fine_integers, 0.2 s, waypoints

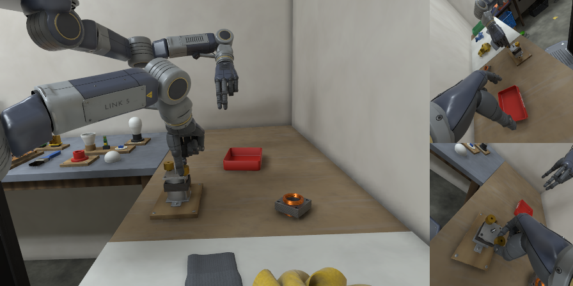R 413 180 100, 0 -1 -100, -21 98 -1, 8, tips 15 29 124, 17 62 126, 6 44 69, -9 40 61, -21 39 55. L 418 525 207, 0 0 -100, -27 96 0, 96, tips 15 12 123, 24 -105 124, 6 -106 125, -10 -40 66, -21 -39 60. Base. Camera 692 -389 326, -31 91 -26, 95 30 -6
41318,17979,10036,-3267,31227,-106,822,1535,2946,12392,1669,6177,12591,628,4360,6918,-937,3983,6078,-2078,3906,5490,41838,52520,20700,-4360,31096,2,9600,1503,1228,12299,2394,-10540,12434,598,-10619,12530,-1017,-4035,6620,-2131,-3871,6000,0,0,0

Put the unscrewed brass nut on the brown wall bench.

41357,18021,10109,-8907,30110,-107,0,1734,4959,11716,1924,4012,11717,626,4360,6714,-941,3989,5851,-2064,3901,5364,41856,52536,20685,-4361,31097,0,9600,1501,1199,12308,2312,-10567,12423,601,-10621,12530,-1024,-4055,6608,-2126,-3901,6074,29,-7,-5
